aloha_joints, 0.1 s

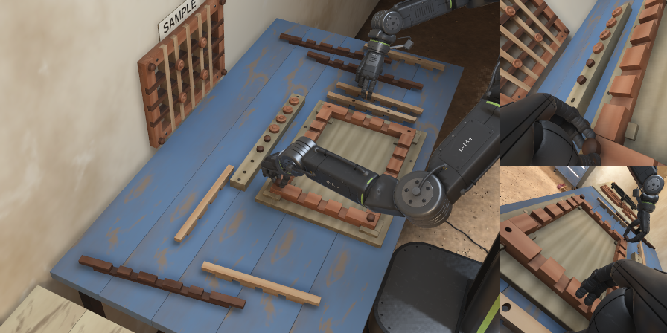R joints 42 49 -67 101 86 -54 -52, 427 -130 86, 0 0 -100, 2 100 0, 39, tips 12 14 105, 20 65 105, 5 65 105, -8 34 56, -18 33 50. L joints 24 50 -38 85 67 -45 -21, 529 299 57, 0 0 -100, -83 56 0, 13, tips 13 -26 104, 20 -52 105, 5 -50 104, -8 -36 47, -18 -35 43. Torso joints 841. Base. Camera 173 1231 1102, 30 -64 -71, -90 -44 1
[0.421, 0.878, -0.667, 1.482, 1.171, -0.784, -0.366, 0.16, 0.013, -0.026, 0.104, 0.020, -0.052, 0.105, 0.005, -0.050, 0.104, -0.008, -0.036, 0.047, -0.018, -0.035, 0.043, 0.737, 0.859, -1.174, 1.768, 1.506, -0.947, -0.900, 0.48, 0.012, 0.014, 0.105, 0.020, 0.065, 0.105, 0.005, 0.065, 0.105, -0.008, 0.034, 0.056, -0.018, 0.033, 0.050, 0.841, 0.000, 0.000, 0.000]

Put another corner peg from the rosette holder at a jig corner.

[0.421, 0.873, -0.668, 1.475, 1.173, -0.782, -0.372, 0.00, 0.013, -0.026, 0.104, 0.020, -0.052, 0.105, 0.005, -0.050, 0.104, -0.008, -0.036, 0.047, -0.018, -0.034, 0.043, 0.737, 0.858, -1.174, 1.767, 1.507, -0.948, -0.900, 0.48, 0.012, 0.014, 0.105, 0.020, 0.065, 0.105, 0.005, 0.065, 0.105, -0.008, 0.034, 0.055, -0.018, 0.033, 0.050, 0.841, 0.000, 0.000, 0.000]
